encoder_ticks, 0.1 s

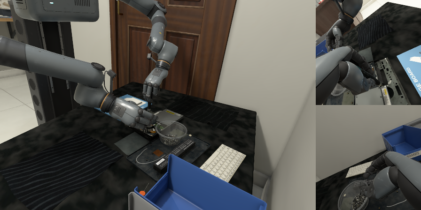R joints 37 47 -74 100 152 33 -17, 546 -8 635, 30 81 -50, 94 -34 1, 9, tips 17 29 123, 25 64 125, 6 44 75, -13 40 67. L joints 28 67 -62 117 81 -41 -35, 416 152 617, -6 1 -100, -19 98 2, 8, tips 16 -34 123, 25 -58 124, 6 -59 124, -14 -43 56. Torso joints 527. Base. Camera 883 -468 960, -50 74 -44, 81 59 7
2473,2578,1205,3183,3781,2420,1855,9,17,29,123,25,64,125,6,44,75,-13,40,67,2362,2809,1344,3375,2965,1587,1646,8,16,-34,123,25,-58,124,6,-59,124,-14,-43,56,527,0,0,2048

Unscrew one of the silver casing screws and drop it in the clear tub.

2473,2578,1205,3183,3781,2419,1855,8,17,29,123,25,64,125,6,43,75,-13,41,67,2443,2744,1343,3270,3172,1407,1289,0,22,-70,105,23,-37,113,6,-40,113,-13,-42,57,527,0,0,2048
